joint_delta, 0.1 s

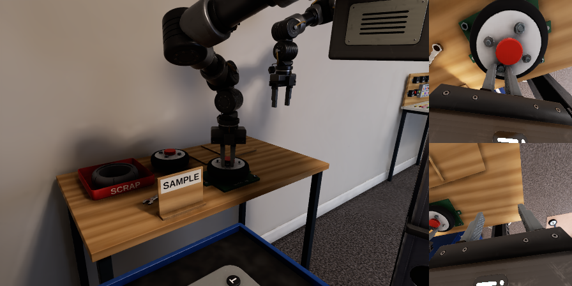R joints 95 44 -116 118 -68 -7 -3, 440 -299 1067, 0 0 -100, -26 -96 0, 70. L joints 70 8 -109 86 -67 -19 117, 444 72 914, 0 0 -100, -77 -64 0, 19. Torso joints 947. Base. Camera -46 770 1255, 59 -75 -30, -79 -62 1

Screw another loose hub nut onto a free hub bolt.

L486506524495484488663491 B500500500
